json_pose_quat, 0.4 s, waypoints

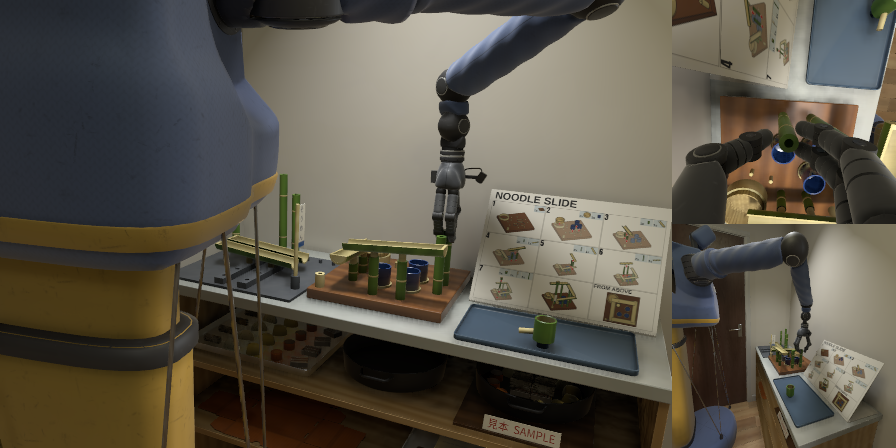R 712 -451 969, -6 -3 -100, -98 17 5, 27, tips 0 -26 176, 15 24 178, -15 25 178. Base. Camera -751 -500 1341, 94 22 -24, 23 -97 3
{"arm": {"position": [0.712, -0.451, 0.969], "rotation": [0.032, 0.645, -0.763, -0.008], "gripper": 0.027, "thumb": [0.000, -0.026, 0.176], "index": [0.015, 0.024, 0.178], "middle": [-0.015, 0.025, 0.178]}, "base": [0.000, 0.000, 0.000]}

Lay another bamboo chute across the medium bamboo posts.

{"arm": {"position": [0.711, -0.424, 1.026], "rotation": [0.023, 0.645, -0.763, -0.003], "gripper": 0.020, "thumb": [0.000, -0.022, 0.176], "index": [0.015, 0.019, 0.178], "middle": [-0.015, 0.020, 0.178]}}
